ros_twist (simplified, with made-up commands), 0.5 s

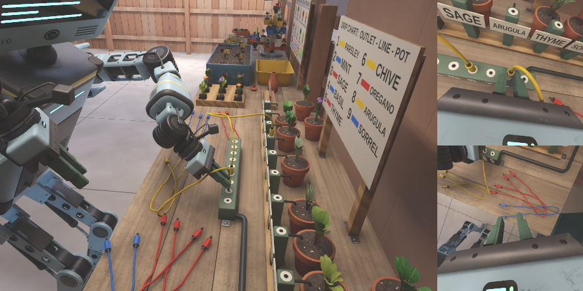R 403 -344 1066, 38 25 -89, 55 -83 1, 27. L 648 -83 882, 72 -1 -69, -1 -100 0, 14. Base. Camera 691 -724 1370, -9 86 -50, 99 11 2

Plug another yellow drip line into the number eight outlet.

right_twist: {linear: {x: 0.000, y: 0.000, z: 0.000}, angular: {x: 0.00, y: 0.00, z: 0.00}}
right_gripper: {position: 0.027}
left_twist: {linear: {x: 0.004, y: 0.001, z: -0.049}, angular: {x: 0.00, y: 0.00, z: 0.00}}
left_gripper: {position: 0.000}
cmd_vel: {linear: {x: 0.000, y: 0.000}, angular: {z: 0.000}}
